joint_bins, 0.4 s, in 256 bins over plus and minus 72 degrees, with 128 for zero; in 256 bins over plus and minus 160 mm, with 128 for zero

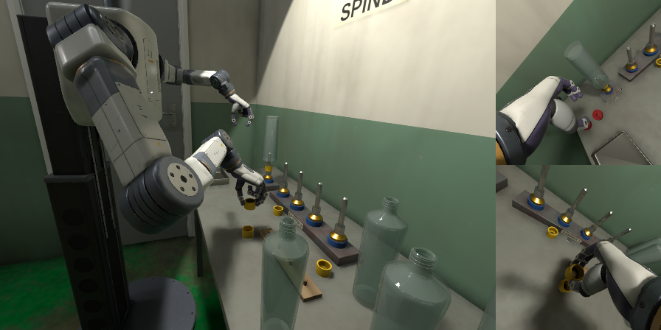R joints 32 36 -73 122 4 -85 76, 425 -89 830, 2 0 -100, 100 0 2, 30, tips 15 23 124, 24 68 125, 6 68 125, -10 41 57, -21 40 52. L joints 85 89 -89 134 58 -62 53, 440 340 1033, 0 0 -100, -100 0 0, 44, tips 16 -17 124, 24 -76 125, 6 -77 125, -10 -40 66, -21 -39 59. Torso joints 749. Base. Camera 304 -748 1166, 15 94 -30, 99 -15 4

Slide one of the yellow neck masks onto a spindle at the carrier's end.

146 101 134 105 140 120 120 41 128 128 128 128 128 128 128 128 128 127 130 127 128 129 127 128 128 128 128 128 128 128 118 128 128 128 128 128 128 128 128 128 128 128 128 128 128 128 127 128 128 128
